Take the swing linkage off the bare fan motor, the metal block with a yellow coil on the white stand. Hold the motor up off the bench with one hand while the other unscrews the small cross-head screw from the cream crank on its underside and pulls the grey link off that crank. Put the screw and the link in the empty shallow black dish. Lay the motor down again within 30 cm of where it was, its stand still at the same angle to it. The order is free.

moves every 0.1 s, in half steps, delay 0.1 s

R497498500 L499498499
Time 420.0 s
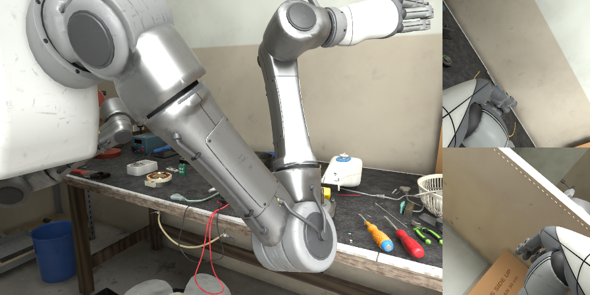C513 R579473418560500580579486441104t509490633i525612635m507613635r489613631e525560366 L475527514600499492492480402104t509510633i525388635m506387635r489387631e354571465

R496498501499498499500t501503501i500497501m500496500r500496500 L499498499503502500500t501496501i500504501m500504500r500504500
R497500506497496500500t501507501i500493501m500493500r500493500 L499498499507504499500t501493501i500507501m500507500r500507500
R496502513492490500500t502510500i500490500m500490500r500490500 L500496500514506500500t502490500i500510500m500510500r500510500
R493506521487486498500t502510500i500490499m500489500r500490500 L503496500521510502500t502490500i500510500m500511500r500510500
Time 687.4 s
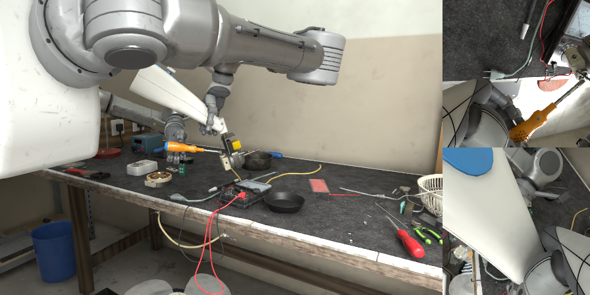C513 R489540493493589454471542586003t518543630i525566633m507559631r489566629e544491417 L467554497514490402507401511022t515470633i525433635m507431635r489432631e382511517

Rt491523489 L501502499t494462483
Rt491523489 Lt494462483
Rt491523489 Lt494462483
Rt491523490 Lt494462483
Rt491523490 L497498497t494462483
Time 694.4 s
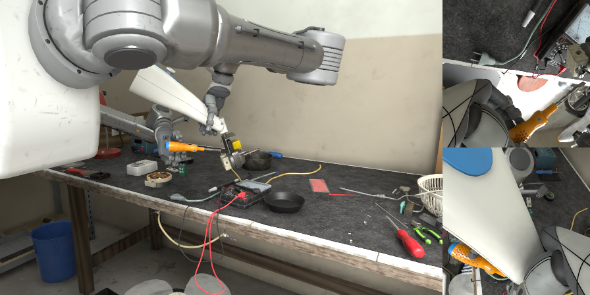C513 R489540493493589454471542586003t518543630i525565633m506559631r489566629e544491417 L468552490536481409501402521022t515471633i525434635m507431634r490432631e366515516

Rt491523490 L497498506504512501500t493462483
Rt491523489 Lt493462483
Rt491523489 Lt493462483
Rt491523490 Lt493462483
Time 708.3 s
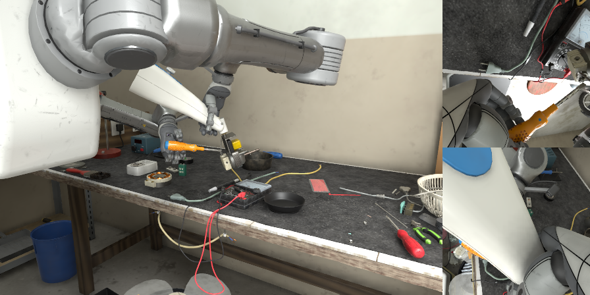C513 R489540493493589454471542586003t518543630i525565633m506558631r489566629e544491417 L468552494530487406505401516022t515470633i525434635m507431634r490432631e372511518

Rt491523490 L500500497t493462484m499511496
Rt491523490 L500500497t493462484
Rt491523489 L500500497t493462484
Rt491523489 L500500497t493462484
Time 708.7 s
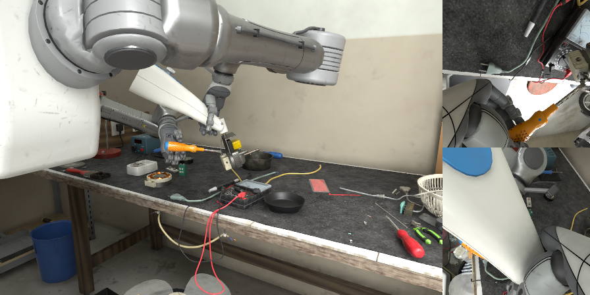C513 R489540493493589454471542586003t518543630i525565633m506558631r489566629e544491417 L468553494530487406505401516022t515470633i525434635m507431634r490432631e372511518

Rt491523490 L500502497t493462484
Rt491523490 Lt493462484
Rt491523490 L500500497t493462484
Rt491523489 Lt493462484i498516494
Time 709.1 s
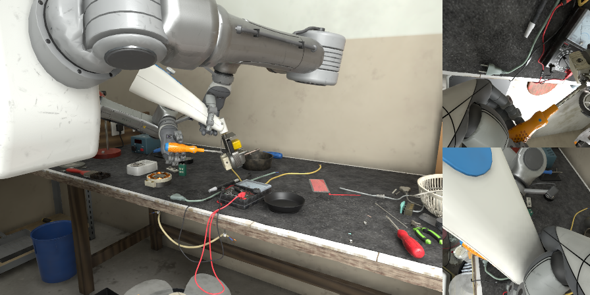C513 R489540493493589454471542586003t518543630i525565633m506558631r489566629e544491417 L468554494530486406505401516022t515470633i525434635m507431634r490432631e373511517

Rt491523489 Lt493462484
Rt491523490 Lt493462484
Rt491523490 Lt493462484
Rt491523490 Lt493462484
Rt491523489 L500498492497492500500t493462484
Rt491523489 L502500482496484499500t493462484
Rt491523490 L502502470493476498500t493462484r499506498
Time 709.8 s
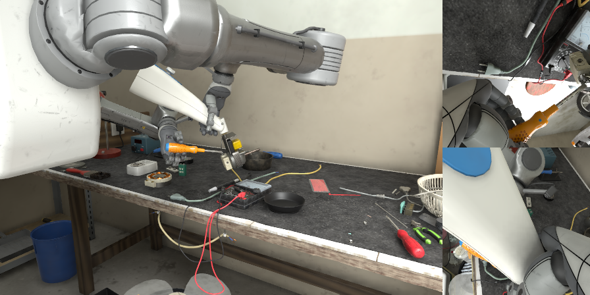C513 R489540493493589454471542586003t518543630i525565633m506558631r489566629e544491417 L468554494532486406504401516022t515470633i525434635m507431634r490432631e372512517

Rt491523490 L503500463490470498500t493462484
Rt491523490 L508498462487464498500t493462484
Rt491523489 L509496461486462497500t493462484e446528485
Rt491524489 L512496461486462497500t493462484
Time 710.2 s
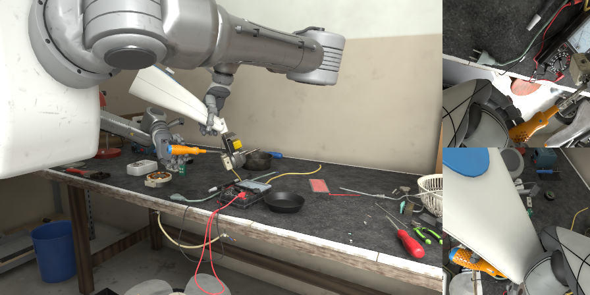C513 R489540493493589454470542586003t518543630i525565633m506558631r489566629e544491417 L470554488550480416499403523022t515471633i525434635m507432634r489432630e361517515

Rt491524489 L515496461486462497500t493462484
Rt491523489 L519494462486462497500t493462484
Rt491523489 L520492464486462497500t493462484
Rt491523489 L522492465486462497500t493462484
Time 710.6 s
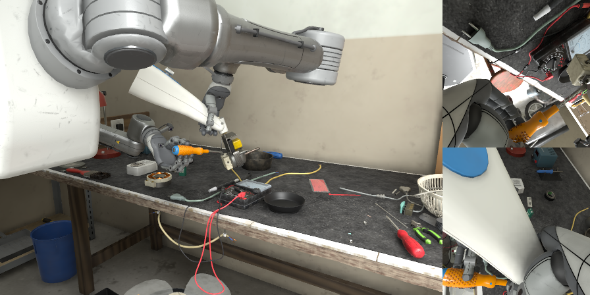C513 R489540493493588454470542586003t518543630i525565633m506559631r489566629e544491418 L474553482569471434489405530022t515471633i525434635m507432634r489433630e351523512

Rt491523489 L523492466486462497500t493462484
Rt491523490 L526492469486462497500t493462484
Rt491523490 L529490469486462497500t493462484
Rt491523489 L531490472486462497500t493462484
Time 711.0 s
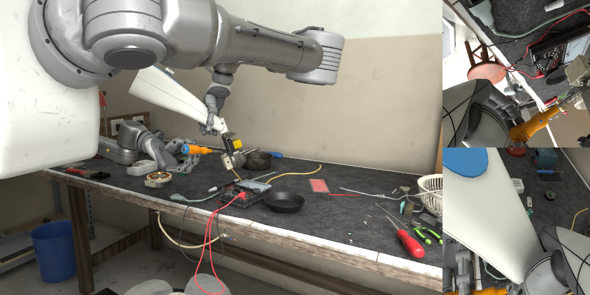C513 R489540493493588454470542586003t518543630i525565633m506559631r489566629e544491418 L480551476585464461477409534022t515471633i525434635m507432634r489433630e346530507

Rt491524489 L531488475486462497500t493462484
Rt491524489 L531488478486462497500t493462484
Rt491523489 L533488479487462496500t493462484
Rt491523489 L536488482487462496500t493462484
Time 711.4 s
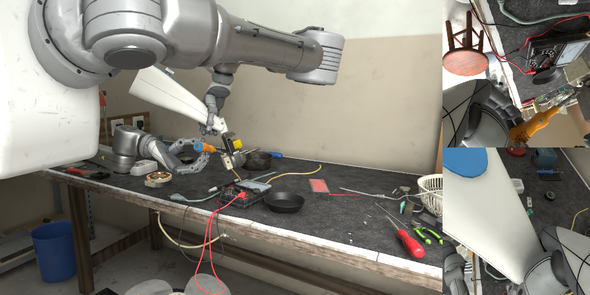C513 R489540493493589454470542586003t518543630i525565633m506559631r489566629e544491418 L487549473591460488466413535022t515471633i525434635m507432634r489433630e348538503

Rt491523489 L536488485486464497500t493462484
Rt491523490 L537484489486464497500t493462484e551542475
Rt491523490 L537486492486462497500t493462484e557548467
Rt491523489 L535486493486460497500t493462484
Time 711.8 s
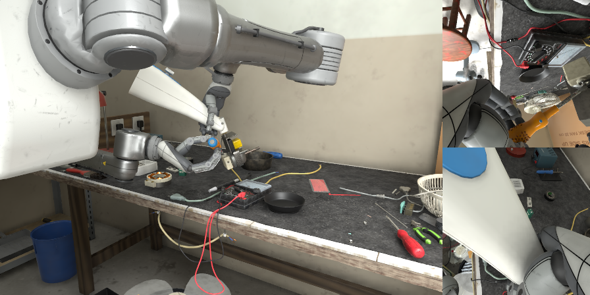C513 R489540493493589454470542586003t518543630i525565633m506559631r489566629e544491418 L495547471589458515455417533022t515471633i525434635m507432634r489433630e357545499

Rt491524489 L535484496486460497500t493462484
Rt491523489 L537484501487462496500t493462484
Rt491523490 L537484503487464496500t493462484
Rt491523490 L530486505489468497500t493462484
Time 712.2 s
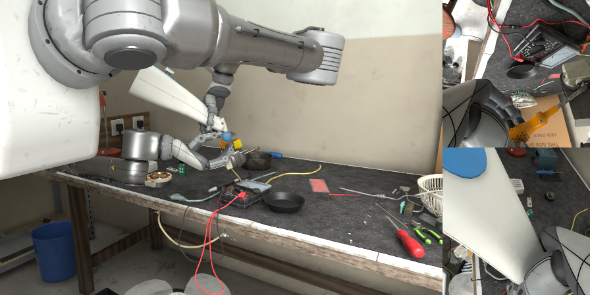C513 R489540493493589454470542586003t518543630i525565633m506559631r489566629e544491418 L502544472581458542445420526022t515471633i525434635m507432634r489433630e370554491

Rt491523490 L523490503490474498500t493462484
Rt491523489 L513492502494482497500t493462484
Rt491523489 Lt493462484
Rt491523489 Lt493462484
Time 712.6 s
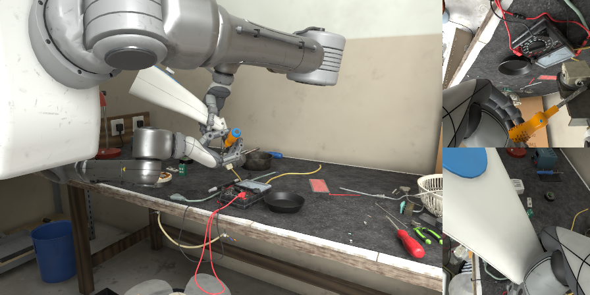C513 R489540493493589454470542586003t518543630i525565633m506559631r489566629e544491418 L506543474572460556441422521022t515471633i525434635m507432634r489433630e380560483

Rt491523490 Lt493462484
Rt491523490 Lt493462484
Rt491523490 L494498497500504500500t493462484
Rt491523489 L487500496503512500500t493462484r501505499
